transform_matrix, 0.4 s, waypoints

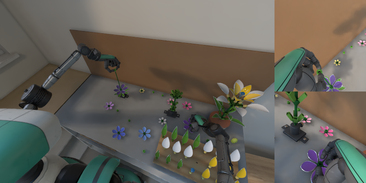R 475 -543 7, 1 32 -95, 100 0 1, 11, tips 18 29 106, 17 66 108, 6 44 74, -10 40 66, -22 39 60. L 659 -48 255, -18 -27 -95, -84 54 1, 3, tips 17 -33 106, 19 -58 108, 6 -45 65, -10 -42 57, -21 -41 52. Base. Camera 101 -352 761, 61 20 -76, 19 -98 -10
right matrix: 0.000 1.000 0.009 0.475 0.949 -0.003 0.316 -0.543 0.316 0.009 -0.949 0.007; gripper: 0.011; thumb: 0.018 0.029 0.106; index: 0.017 0.066 0.108; middle: 0.006 0.044 0.074; ring: -0.010 0.040 0.066; little: -0.022 0.039 0.060
left matrix: -0.510 -0.842 -0.178 0.659 -0.799 0.540 -0.266 -0.048 0.319 0.006 -0.948 0.255; gripper: 0.003; thumb: 0.017 -0.033 0.106; index: 0.019 -0.058 0.108; middle: 0.006 -0.045 0.065; ring: -0.010 -0.042 0.057; little: -0.021 -0.041 0.052
base: 0.000 0.000 0.000

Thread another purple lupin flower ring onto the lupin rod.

right matrix: 0.009 1.000 0.009 0.475 0.952 -0.011 0.307 -0.544 0.307 0.006 -0.952 0.004; gripper: 0.002; thumb: 0.018 0.033 0.106; index: 0.018 0.058 0.108; little: -0.021 0.039 0.059
left matrix: -0.509 -0.842 -0.178 0.659 -0.799 0.539 -0.266 -0.048 0.320 0.007 -0.948 0.197; gripper: 0.000; thumb: 0.018 -0.035 0.105; index: 0.019 -0.054 0.106; ring: -0.010 -0.042 0.058; little: -0.021 -0.041 0.053
